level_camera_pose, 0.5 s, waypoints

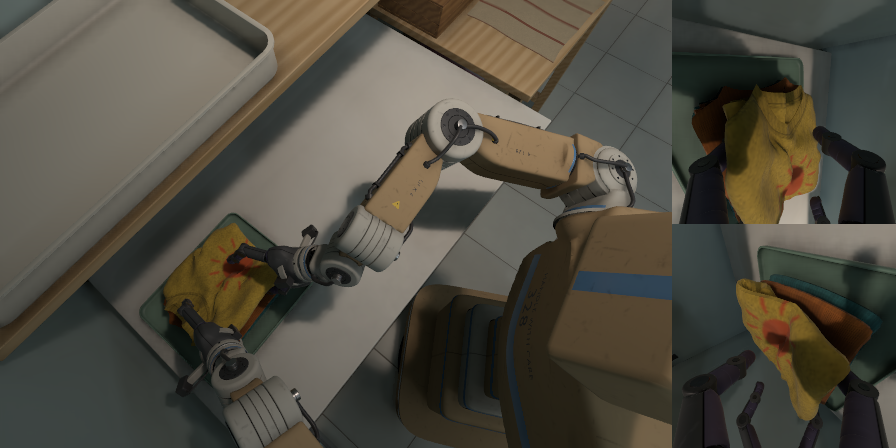R -210 732 182, -80 60 6, 51 73 -45, 66, tips 0 -42 146, 0 41 147. L -288 734 100, -54 69 48, -52 -72 45, 66, tips 0 42 146, 0 -41 147. Base. Camera 826, -6 93 35, 100 6 0
R447683296420560506551573455066t500500500i500500500 L428684275446569548448428545066t500500500i500500500 B500500500

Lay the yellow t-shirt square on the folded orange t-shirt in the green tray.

R451683292424564503555568452072t500497500i500503500 L432684271450574545444432548072t500503500i500497500
